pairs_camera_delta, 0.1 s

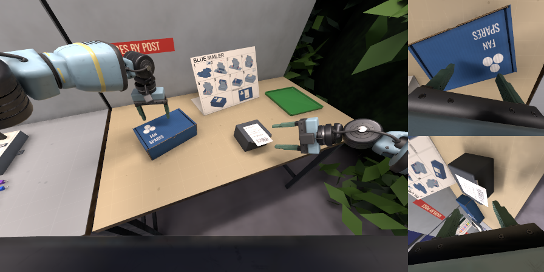R 279 2 518, -70 3 71, 21 96 17, 70. L -206 -85 584, -1 67 74, -99 9 -9, 90. Base. Head 0 48. Camera 509, 0 -67 -74

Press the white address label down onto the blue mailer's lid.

R: position x=+0 y=+0 z=+0 rotation rx=-0.1 ry=+0.1 rz=+0.0 | L: position x=+0 y=+0 z=+1 | base forward=+0 left=+0 turn_left=+0.0
